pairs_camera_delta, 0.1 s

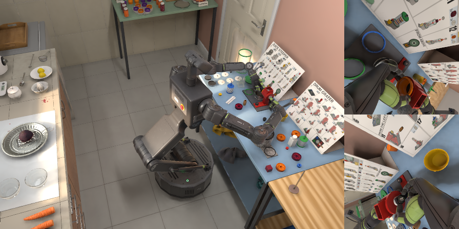R 725 -114 2134, -31 -70 65, 52 44 73, 16, tips 17 25 108, 18 67 108, 6 44 66, -10 42 59, -22 41 53. L 699 -182 2195, 30 70 -65, -35 -55 -76, 50, tips 16 -15 124, 24 -79 125, 6 -80 125, -10 -43 56, -22 -42 51. Base. Camera 1569, 0 -69 -72

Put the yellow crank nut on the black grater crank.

R: position x=+0 y=+1 z=+0 rotation rx=-0.1 ry=+0.0 rz=+0.0 grip=+2 thumb thumb_x=+0 thumb_y=-1 thumb_z=-1 index index_x=+0 index_y=+3 index_z=+0 middle middle_x=+0 middle_y=-1 middle_z=+7 ring ring_x=+0 ring_y=+0 ring_z=+4 little little_x=+0 little_y=-1 little_z=+4 | L: position x=+0 y=+1 z=-1 grip=-15 thumb thumb_x=+3 thumb_y=-36 thumb_z=-10 index index_x=-1 index_y=+19 index_z=-4 middle middle_x=+0 middle_y=+18 middle_z=-5 ring ring_x=+0 ring_y=+1 ring_z=+0 little little_x=+1 little_y=+0 little_z=+0 | base forward=+0 left=+0 turn_left=+0.0
